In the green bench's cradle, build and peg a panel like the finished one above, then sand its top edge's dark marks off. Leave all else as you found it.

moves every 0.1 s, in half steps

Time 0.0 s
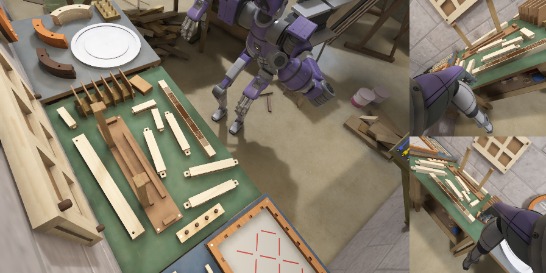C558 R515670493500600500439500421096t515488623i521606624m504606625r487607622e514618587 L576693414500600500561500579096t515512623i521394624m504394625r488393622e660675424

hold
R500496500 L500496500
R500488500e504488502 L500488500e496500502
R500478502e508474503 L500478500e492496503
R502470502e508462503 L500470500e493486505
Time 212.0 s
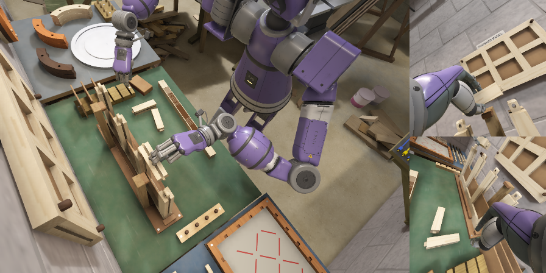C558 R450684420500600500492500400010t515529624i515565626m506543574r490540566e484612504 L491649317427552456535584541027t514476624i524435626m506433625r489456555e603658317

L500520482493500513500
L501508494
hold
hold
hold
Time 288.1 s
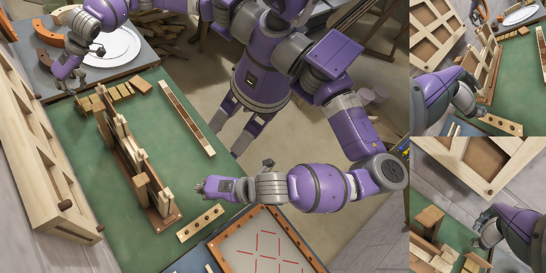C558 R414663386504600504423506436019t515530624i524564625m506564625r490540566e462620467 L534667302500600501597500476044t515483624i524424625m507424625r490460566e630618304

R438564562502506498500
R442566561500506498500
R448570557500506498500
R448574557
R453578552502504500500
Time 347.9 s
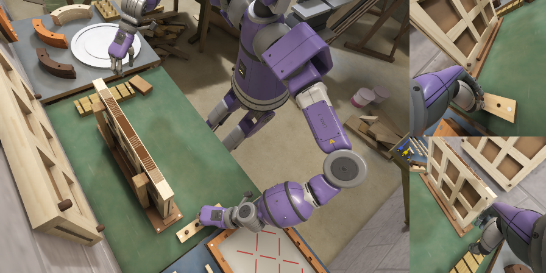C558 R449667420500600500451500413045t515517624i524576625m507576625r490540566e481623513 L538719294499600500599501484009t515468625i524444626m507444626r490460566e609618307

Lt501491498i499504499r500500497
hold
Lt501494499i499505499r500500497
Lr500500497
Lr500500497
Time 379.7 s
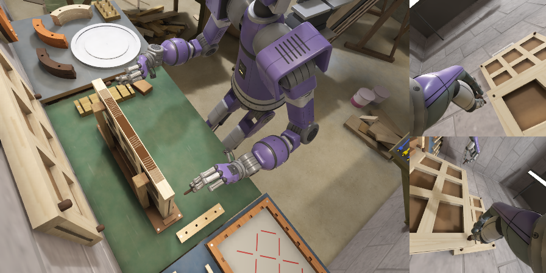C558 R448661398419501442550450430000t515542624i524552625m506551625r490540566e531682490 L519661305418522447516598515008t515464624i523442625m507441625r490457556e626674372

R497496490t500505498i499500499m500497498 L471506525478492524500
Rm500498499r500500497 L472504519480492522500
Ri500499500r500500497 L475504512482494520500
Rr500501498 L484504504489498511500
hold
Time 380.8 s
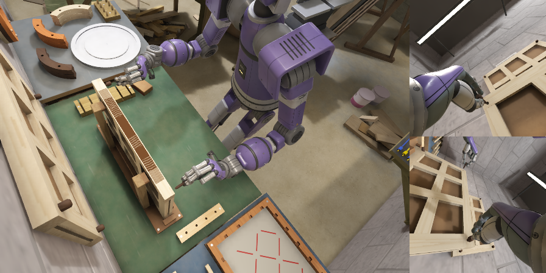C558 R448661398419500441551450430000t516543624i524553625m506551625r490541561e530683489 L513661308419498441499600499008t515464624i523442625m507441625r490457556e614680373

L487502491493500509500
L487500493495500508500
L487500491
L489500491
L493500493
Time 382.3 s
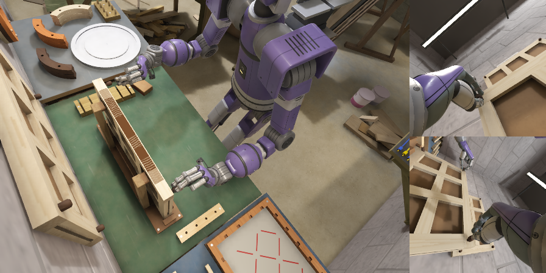C558 R448661398419500441551450430000t516543624i524553625m506551625r490541561e530683489 L506661303420492441493600495005t515463624i524443624m506442624r490457556e604683368

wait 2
L496500498
L500500500t501487496i498506498m500507497
Lt500496499i499502499m500503499
Lt500501500i500499500m500500499
Lt500501500m500499500
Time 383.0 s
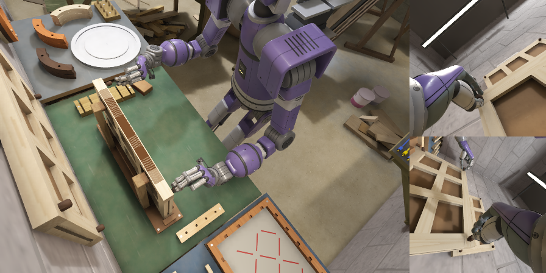C558 R448661398419500441551450430000t516543624i524553625m506551625r490541561e530683489 L506661303420492441493600495009t515465624i524442625m506441625r490457556e605683368

Lt500502500i500498500m500498500
Lt500502500i500498500m500498500
Lt500506500i500494500m500494500r500501501
Lt500506500i500493500m500494500r500501505
Li500495500r500501505
Lr500501505
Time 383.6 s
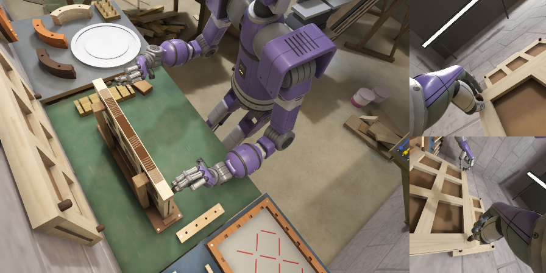C558 R448661398419500441551450430000t516543624i524553625m506551625r490541561e530683489 L506661303420492441493600495022t514472624i524435625m506434625r490458560e605683368

L502500502r500501505
L513498509500502498500r500501504
L525498516503502494500r500501503
L527496517507502491500
L521496514509502489500r500500501
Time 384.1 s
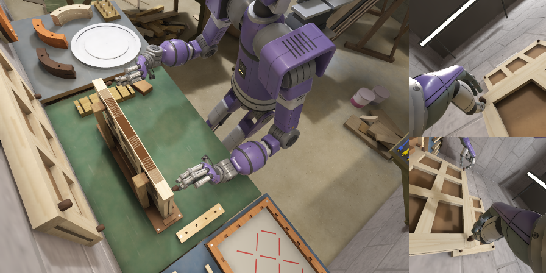C558 R448661398419500441551450430000t516543624i524553625m506551625r490541561e530683489 L510661305419496441497600498023t514472624i524434625m506434625r490460565e610681371

L511498507r500500501
hold
L500500500500500500500
Lt501495500i500503500m500504500
hold
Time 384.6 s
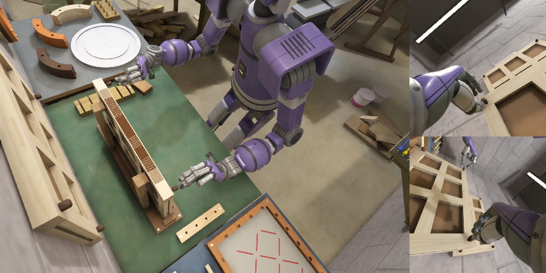C558 R448661398419500441551450430000t516543624i524553625m506551625r490541561e530683489 L511661306419500442500600500020t515470624i524436625m506435625r490460566e613681372

Lm500504500
Lt500496500i500503500m500504500
Lt500496500i500503500m500504500
Lt500496500m500504500
Lt500496500i500503500m500504500
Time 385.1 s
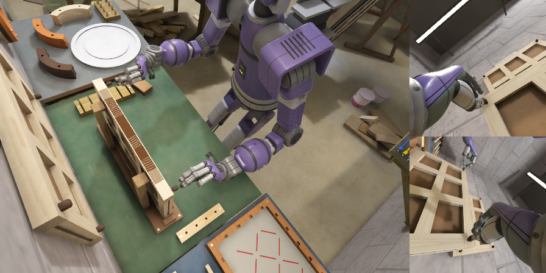C558 R448661398419500441551450430000t516543624i524553625m506551625r490541561e530683489 L511661306419500442500600500008t515464624i524440625m506442625r490460566e613681372

Lt500496500i500503500m500504500
Lt500496500i500503500m500505500
Lt500496500i500504500m500505500
Lt500496500m500505500
Li500504500
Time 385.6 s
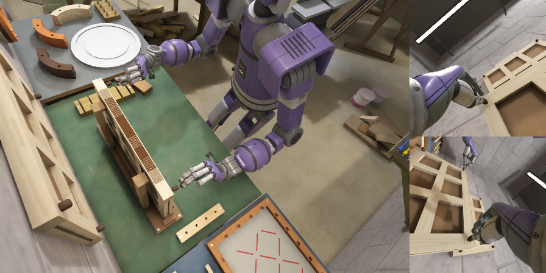C558 R448661398419500441551450430000t516543624i524553625m506551625r490541561e530683489 L511661306419500442500600500000t515459625i524445625m507448625r490460566e613681372

Li500504500
Li500504501
Lt500497499i499500500m500502499
Lt500490497i498503498m499505498r500500498
Lt501486495i498505497m499507497r500500497
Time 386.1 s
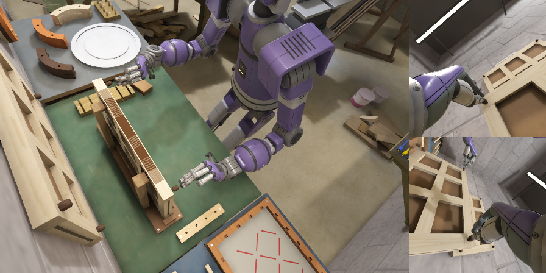C558 R448661398419500441551450430000t516543624i524553625m506551625r490541561e530683489 L511661306419500442500600500000t515457624i523448626m506449625r490460565e613681372

Lt501488496m499506497r500500497
Lt500494498i500502499m500503498r500500497
R494500495 L494500497t500496499i500501499m500502499r500500497
R483502486 L487500491r500500497
R478502482 L481502486t500496499r500499498
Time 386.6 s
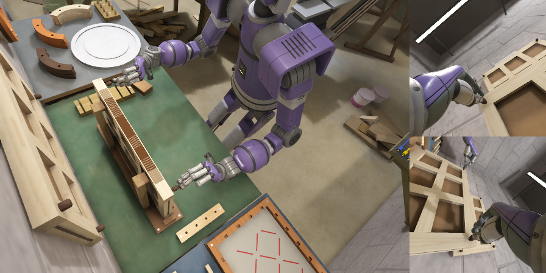C558 R446661396419500441551450430000t516543624i524553625m506551625r490541561e529683487 L510661305419500442500600500000t515456624i524447625m506449625r490460560e612681371

R478500482 L481502486
R477500484 L481502486t500493497i499503499m500505499r500499500
R472502481t500507498i499498500m500496500r500500501 L475502484r500500502
R473502483 L475504484
R481502488i499498499
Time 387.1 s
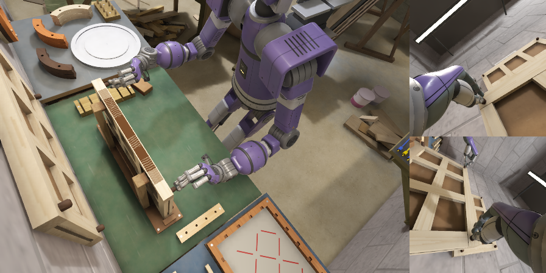C558 R443661394419499441552450430000t516542624i523552625m506548624r490541562e525683483 L508660304419499442499600500000t516458624i523448625m507451625r490459562e608682369

Rr500499501 Lr500500501
hold
hold
R494500499502502496500e492492521 L494504495502500496500
R507498509505502492500e498488540 L510502505505500492500
R520496518t500508497i500498499m499498498e510492539 L523500516m499502498r500500501
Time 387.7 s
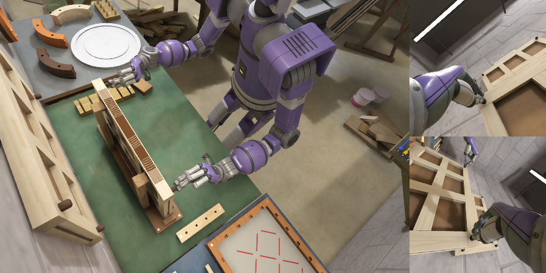C558 R443661394419502442549450429000t516542624i523553625m507549625r490540562e525682487 L508661304419503442502600501000t516457624i523448625m507451626r490459562e610681370

R532496523t500509497i500497499 L530498523t500491497i499503499m499503498
R525498516t500510496m499496497 L523498516t500490497i499504499
Rt500511496i499496499r500501500 Lt500489497m500505498r500500499
Rt500512496m500495498 Lt501489496i499505498
Rt501512495i498495498m500494497r500501499 Lt501488496i499506498m499506497
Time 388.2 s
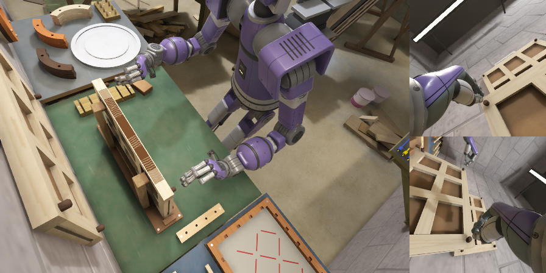C558 R448660397419503442549450429000t516544624i524553625m506550625r490541562e528681492 L512660307419503442503600502000t516456624i523447625m507450626r490459562e615680374

Rt501513495i498494498r500500499 Li499505498
Rt500505498i500498499m500497499r500500497 Lt500495498i500502499m499503498r500500497
Rt499502499i500499499m500499499 Lt499498499i500501499m500502499
Rt500502499i500499500m499499500 Lt500497499r500500499
R498500498t500502499 L498500498m500502499
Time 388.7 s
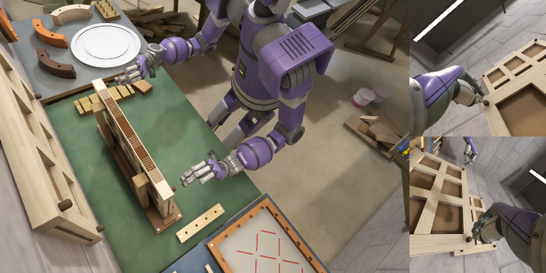C558 R448660397419503442549450429000t516543624i524553625m506550625r490541559e528681491 L512660307419503442503600502000t516456624i524447625m506450625r490459560e615680374

R489504493498500504500i500499500r500500501 L491502491498500504500
R479506486497500506500m500499499 L479504484497500506500i499502500
R475506484498500504500t500503499 L475504484t500497498m500502499
R477502486 L477504486
R479500488 L481504486
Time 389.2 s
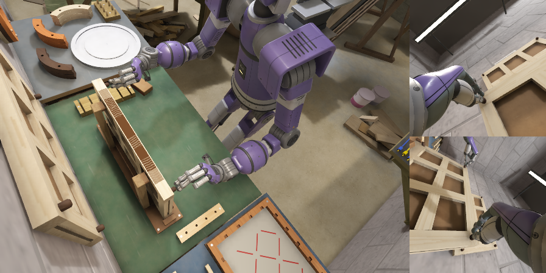C558 R443661394419500442551450430000t516543624i524553625m506550625r490541560e526683485 L508661304419500442500600500000t516457624i524447626m506450625r490459560e609682370

R481500488t499504499m500499499 L483504486
R479500490t501517493i498492497m500492497 L483504486t500493498i499503499m499503500r500500501
Rt500512496i499495498m500494499 L483506486t500492498m500504500r500500502
Rt500506498i499498499m500496500r500500501
Rt499506498r500500502
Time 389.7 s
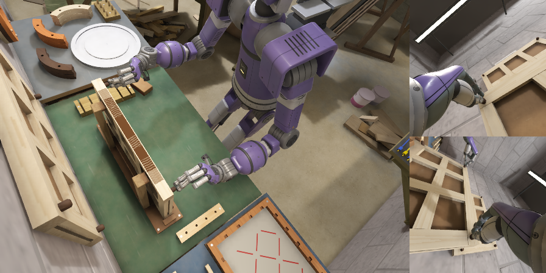C558 R443661394419500441551450430000t516544624i524552625m507548624r490541560e525683484 L508660304419499442499600500000t516457624i523448625m506451625r490459562e608682369

R483504490 L485508489
R496502498502500496500 L494504495502500496500
R512498505503500494500e501492534 L507500507503500494500
R525498514502500496500t499507498i500497499m499499499 L521498516502500496500
R532498523t500508497m499498498 L530496521t499493498i500502499m499502498r500501501
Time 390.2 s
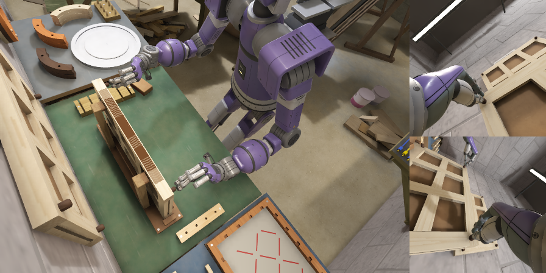C558 R445661395419503442549450429000t516543624i523553625m506548625r490541562e526682489 L509661305419503442502600502000t516457624i523448625m507451626r490459562e612681372

R523498516t500510497i499496499 L525496516
R508498505t500510496i499495498m500496498 Lt500491497i499503499r500500501
Rt500511496i498495498 Lt500489496i499505498m500505497r500499500
Rt500512495i498494497m500495497r500500499 Lt501488495i498506498r500499499
Rt500512495 Lt501487495m500506497
